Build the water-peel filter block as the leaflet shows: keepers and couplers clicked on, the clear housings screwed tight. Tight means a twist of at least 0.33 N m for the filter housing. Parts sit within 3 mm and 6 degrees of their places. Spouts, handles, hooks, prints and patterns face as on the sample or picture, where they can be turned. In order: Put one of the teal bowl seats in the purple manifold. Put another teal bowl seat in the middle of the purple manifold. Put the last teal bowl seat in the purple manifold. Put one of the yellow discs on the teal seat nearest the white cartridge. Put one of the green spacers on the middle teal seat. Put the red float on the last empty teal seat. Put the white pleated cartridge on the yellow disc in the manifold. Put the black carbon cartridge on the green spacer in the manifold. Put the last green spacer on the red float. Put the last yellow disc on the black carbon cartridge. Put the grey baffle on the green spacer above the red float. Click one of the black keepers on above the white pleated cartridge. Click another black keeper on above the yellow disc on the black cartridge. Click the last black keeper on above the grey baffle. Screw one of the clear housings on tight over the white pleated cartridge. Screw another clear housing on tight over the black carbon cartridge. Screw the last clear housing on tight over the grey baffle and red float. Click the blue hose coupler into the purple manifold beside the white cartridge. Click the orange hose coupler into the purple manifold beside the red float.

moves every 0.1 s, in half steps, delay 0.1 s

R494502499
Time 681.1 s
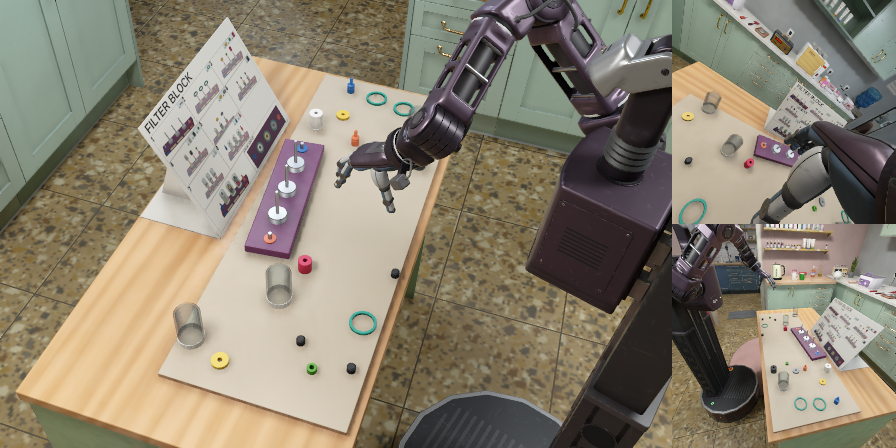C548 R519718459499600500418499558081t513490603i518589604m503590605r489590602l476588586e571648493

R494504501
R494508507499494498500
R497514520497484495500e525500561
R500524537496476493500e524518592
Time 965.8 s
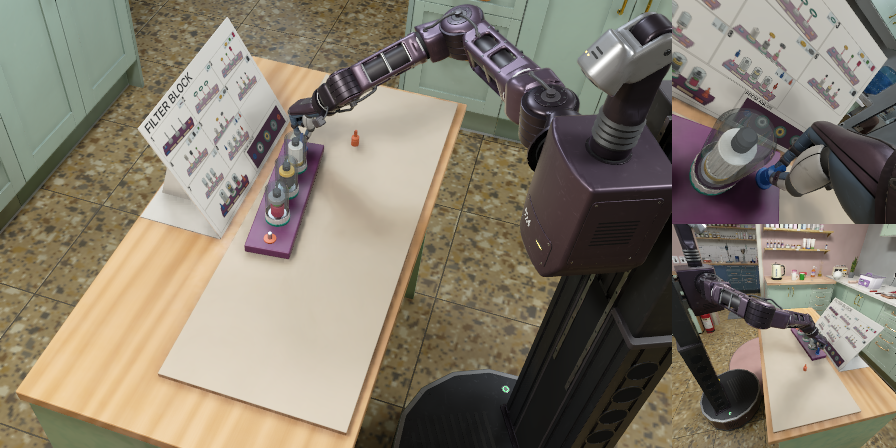C548 R490779565499600500418499558000t513530605i514545606m505538553r491536547l482535543e567708561

R500498498
R499498498
hold
hold
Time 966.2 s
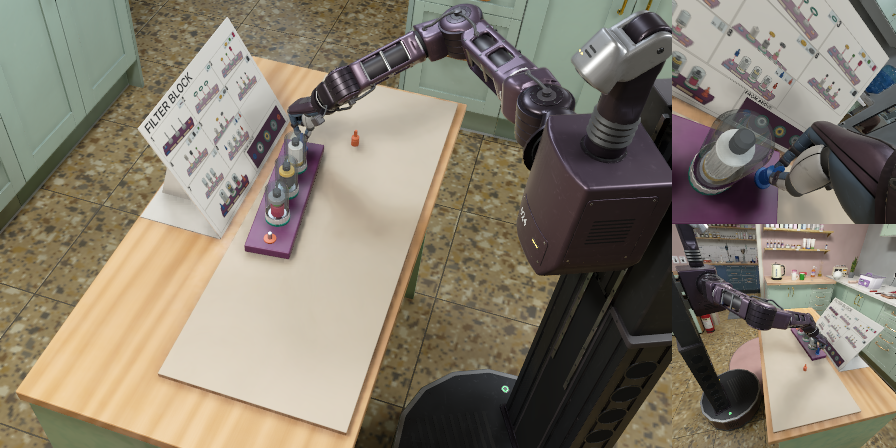C548 R490779565500600500418500558000t513530605i514544606m505538553r491536547l482535543e568708561

R499502498t500508498i501493498
Rt500499500i500500501
Rt500498500i500502500
R499498498t500496500i500504500
R499486498t500491499i499515500m500499502r500500501l500500501
R496472499i498517499m500499506r501497503l501498502
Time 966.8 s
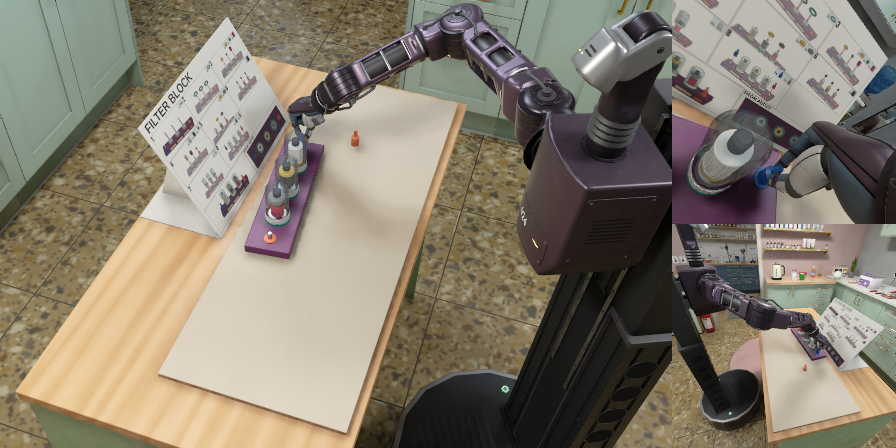C548 R490778566500600500418500558002t513527605i514545606m505538553r491536547l482535543e568708561

R491466510500498500500t500497500i499510498m500498506r500499504l500498504
R486470525500496500500t499501500i499502499m500500505r500499503l500499503
R479486545500492500500i500497500m500500504r500500505l500500502
R480502561500490500500m500501503l500501503
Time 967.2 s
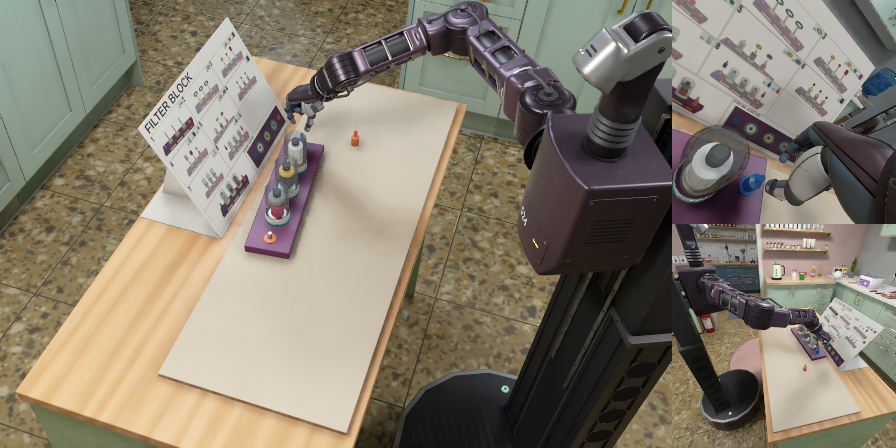C548 R489771569500600500418500557014t513521605i513558605m506536559r491534551l482533546e569707562

R489510567500488500500m500500502r500500504
R506514561500488500500m500500501l500500501
R529514544500488500500r500500501l500500501
R550514524500486500500
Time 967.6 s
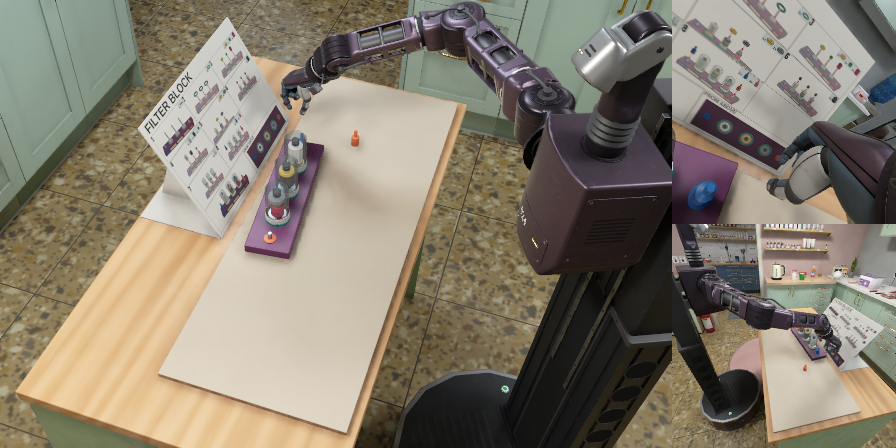C548 R487772583500600500413500550011t513522605i513556605m506536562r492534555l482534549e569707561

R570514500500486498500
R586516481500488498500
R593514462500490500500l501499501
R591514453499490498500
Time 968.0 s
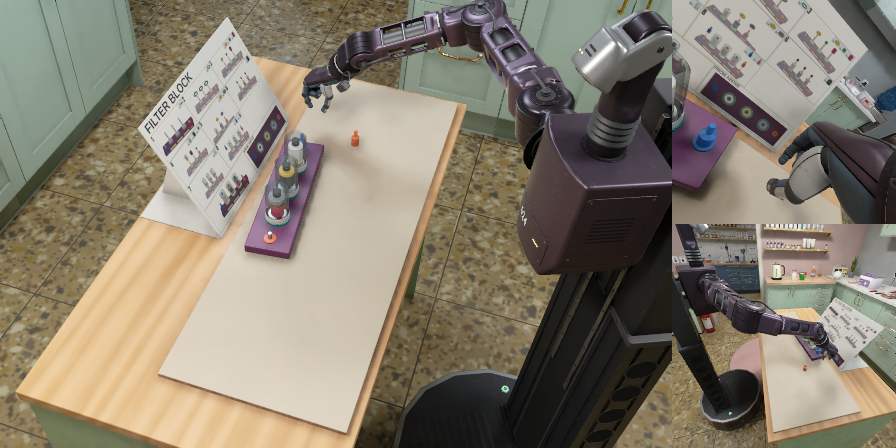C548 R501775586500600500409500541011t513522605i513556605m506536562r492534555l481534549e582705565

R577514452499490498500e588492502
R559512456e574500499
R539510466499496498500
R524508477
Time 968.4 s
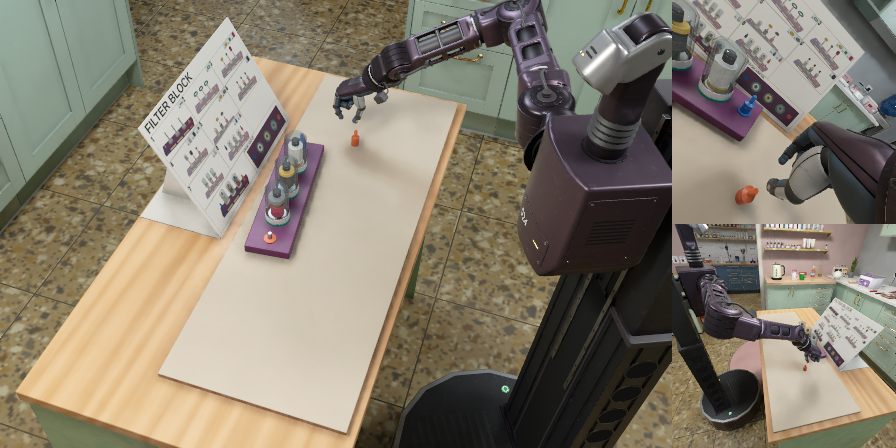C548 R518776579499600501407499536011t513522605i513556605m506536562r492534555l482533550e598704565

R509508486499498498500
hold
R498506491
hold
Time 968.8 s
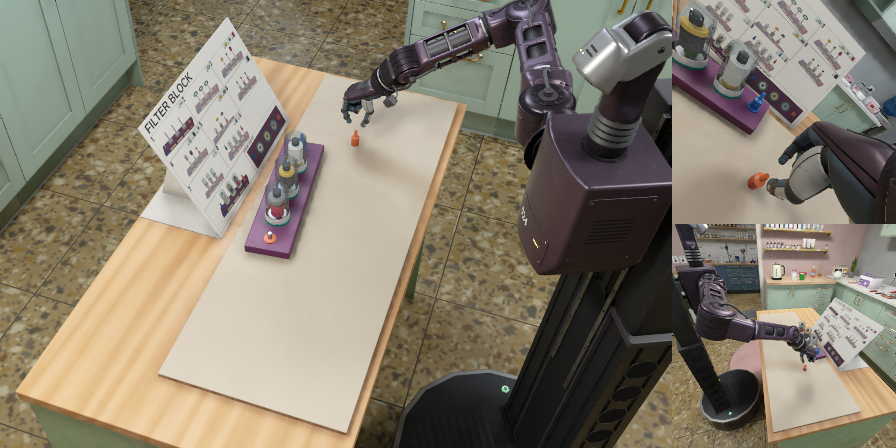C548 R521777577500600500406500535011t513522605i513556605m506536562r492534555l482533550e601703565

hold
R500516490
R500530490
R500538492
R498540491
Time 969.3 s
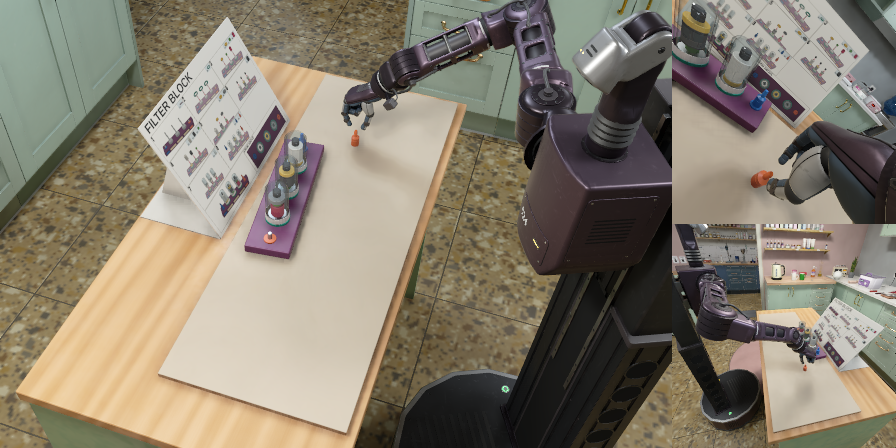C548 R522779576500600500406500535011t513522605i513556605m506536562r492534555l482533550e600704565

R498532491
R500522492
R500514492
hold
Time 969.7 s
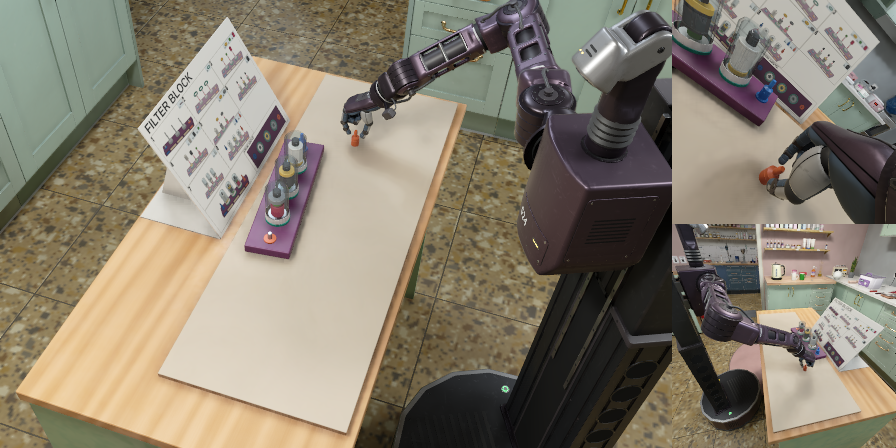C548 R521785576500600500406500535011t513522605i513556605m506536562r492534555l482533550e597705565

hold
hold
Rt500505500i500495500
hold
Rt500505500i500495500
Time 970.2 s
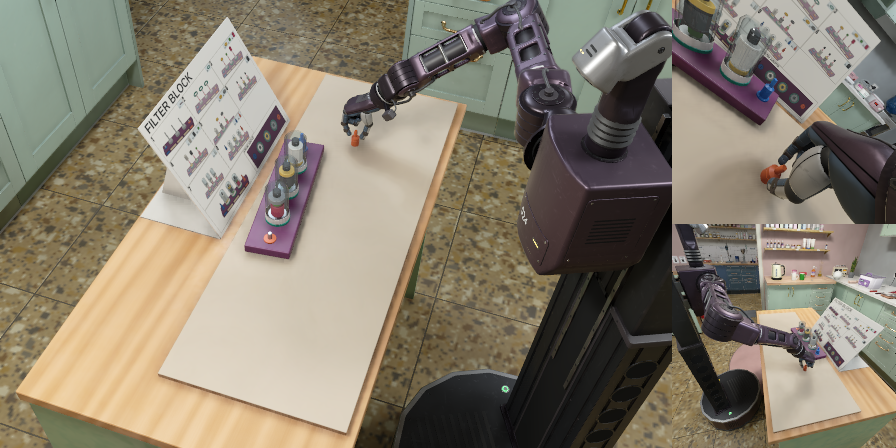C548 R522786576500600500406500535008t513524605i513554605m506536562r492534555l482533550e597705565

Rt500505500i501494500
Rt500505500i501495500
Rt500505500i501494500
Rt500506500i501493500
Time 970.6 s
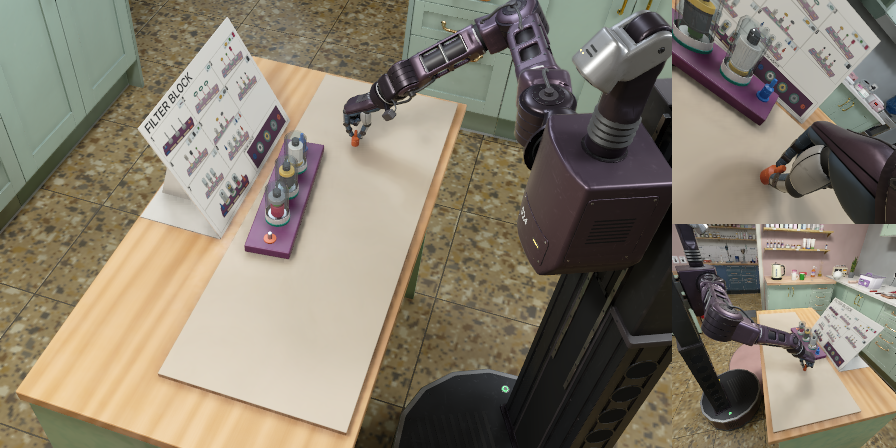C548 R522786576500600500406500535001t513529605i513549606m506536562r492534555l482533550e597705565

Rt500507499
Rt501505498i501494498
Rt501510496i501491496m500500499r500500498l500500499
Rt502514495i502487495m500500497l500500498
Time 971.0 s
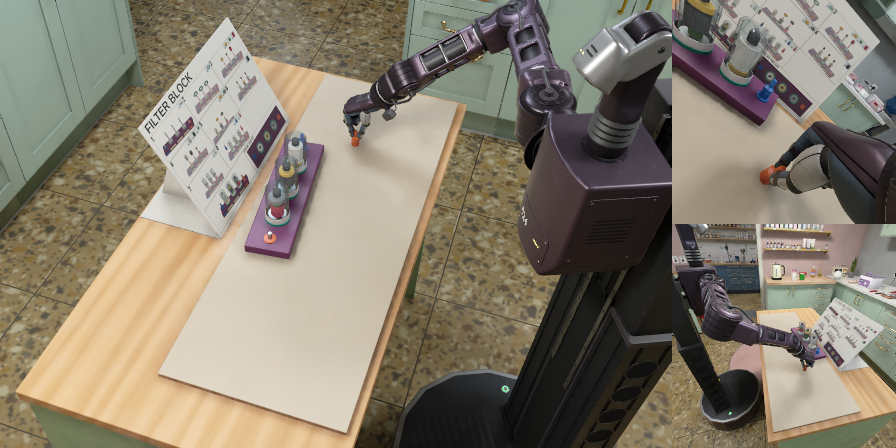C548 R521785576500600500406500535000t512530605i514546606m506536562r492534555l482533550e597705565

Rt502515495i502488495r500500497
R498500489i502490495m500500497l501500498
R497490487499498498500m500500497r500500498l501500498
R488476479498494500500r500500498
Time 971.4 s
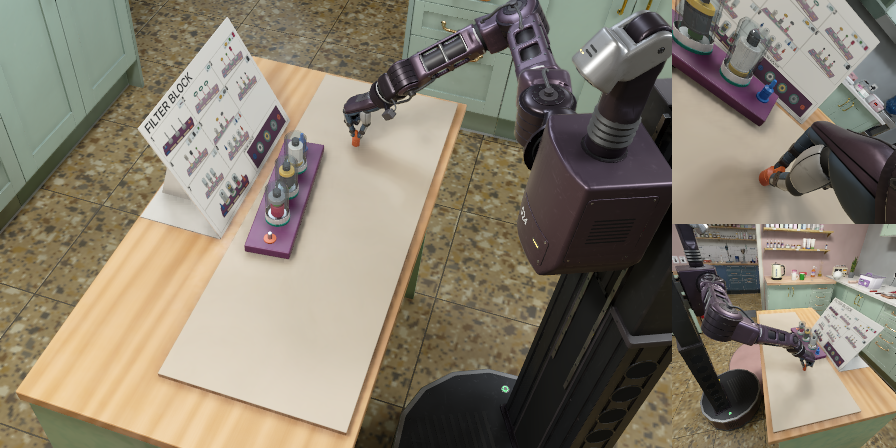C548 R521785576500600500406500534000t512530605i514545606m506536558r492534553l482533548e597705565

R477460468500490500500
R464448453500486498500i502487495m500500497r500500498l500500498
R451442437500480498500
R443438425500476500500
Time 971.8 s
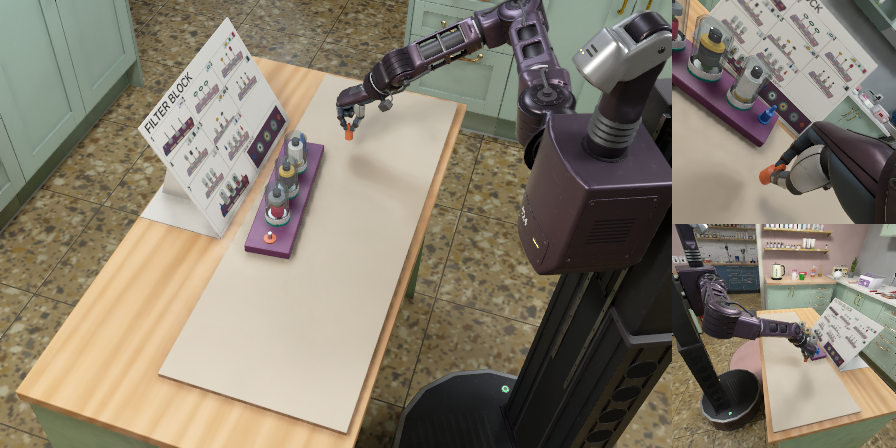C548 R516775570500600500404500527000t513532605i513547606m506537555r492534551l483533546e597703565

R442436421500474500500t501512496i502486495m500501498r500500498l500501498e489502502
R445436419500474500500e485506501
R447438420500476500500
R447450418499476498500
